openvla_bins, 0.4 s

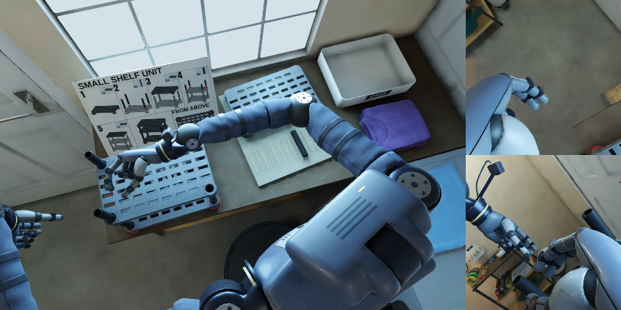R -288 86 786, -42 90 -12, -91 -40 13, 27, tips 16 26 125, 24 68 125, 7 67 125, -10 41 61, -22 40 55. L -476 175 799, 45 17 88, 84 -40 -36, 72, tips 15 -3 124, 24 -90 125, 6 -90 125, -10 -40 66, -21 -39 60. Base. Camera 1976, 0 -34 -94

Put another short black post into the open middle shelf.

196 103 151 176 122 108 72 127 128 128 128 128 128 128 128 128 128 127 130 129 126 130 128 128 128 128 128 128 190 128 128 128 128 128 128 128 128 128 128 128 128 128 128 128 128 128 128
